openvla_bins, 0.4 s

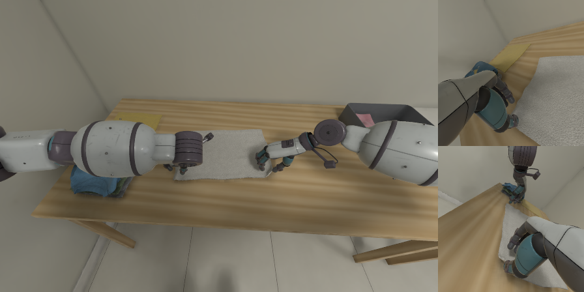R 206 88 673, -11 63 77, -97 -22 5, 30, tips 21 33 153, 29 83 154, 6 83 154. L -169 89 668, 0 64 77, 83 42 -35, 30, tips 21 -33 153, 30 -83 155, 6 -84 155. Base. Head 0 49. Camera 1395, 0 -66 -75

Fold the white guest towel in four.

138 116 118 128 133 132 64 128 128 128 128 128 128 128 128 128 125 112 116 136 143 148 66 128 128 128 128 128 128 128 128 128 128 128 128 128 128
